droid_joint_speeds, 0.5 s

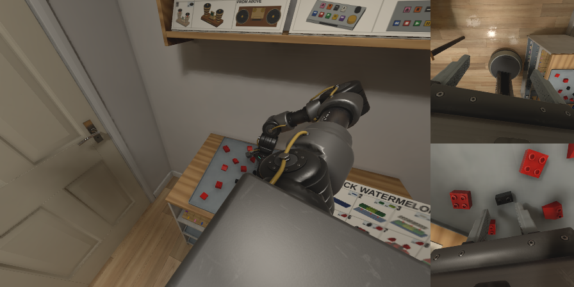R joints 59 103 -102 111 -49 -7 35, 195 -624 54, 0 0 -100, 86 -51 0, 46. L joints 137 6 -134 68 -79 56 139, 586 186 483, 0 0 -100, 0 -100 0, 110. Torso joints 809. Base. Head -54 41. Camera 100 -68 693, 44 -61 -66, -81 -58 0

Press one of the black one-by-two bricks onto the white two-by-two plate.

[0.00, -0.06, 0.02, 0.00, -0.03, -0.03, 0.01, 0.58, 0.00, 0.00, -0.01, -0.01, 0.00, 0.00, -0.01, 0.00, 0.000, 0.000, 0.000, 0.000, 0.00, 0.00]
